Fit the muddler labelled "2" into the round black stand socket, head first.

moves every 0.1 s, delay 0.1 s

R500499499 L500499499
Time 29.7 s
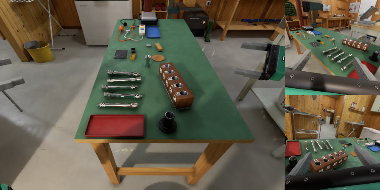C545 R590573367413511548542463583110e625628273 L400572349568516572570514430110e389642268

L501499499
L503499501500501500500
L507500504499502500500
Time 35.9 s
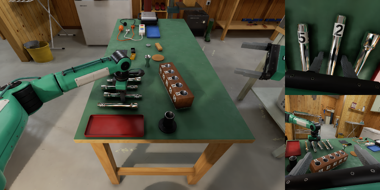C545 R589573367413511548542463583110e625628273 L477643386497600500498500400046e405588330

hold
L499499499500500500460
L500499499500500500460
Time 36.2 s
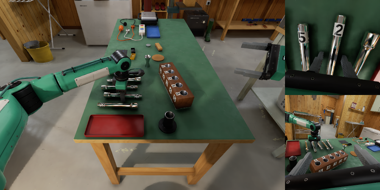C545 R589573367413511548542463583110e625628273 L477642386497600500498500400046e405588330

L500499499500500500466
hold
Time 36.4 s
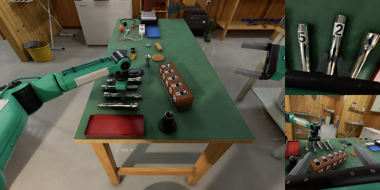C545 R589573367413511548542463583110e625628273 L477642386497600500498500400019e405588330

hold
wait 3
L499486499
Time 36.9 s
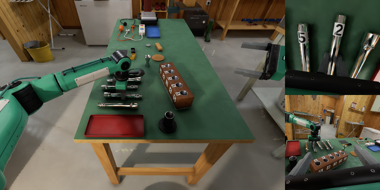C545 R589573367413511548542463583110e625628273 L477642386497600500498500400019e405588330

L500472498501500499500
L505458495501499494500
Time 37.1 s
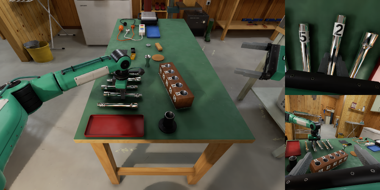C545 R589573367413511548542463583110e625628272 L477639385498600500497500400019e405588330

L511452490501499489500e491488499
L518449486501499482500e486490496
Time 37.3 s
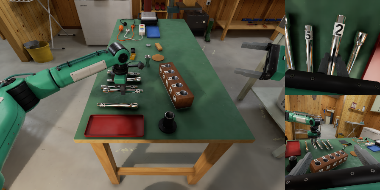C545 R589573367413511548542463583110e625628272 L478630384503600501498501400019e403585330

L525450482502498476500
L530455478502498473500
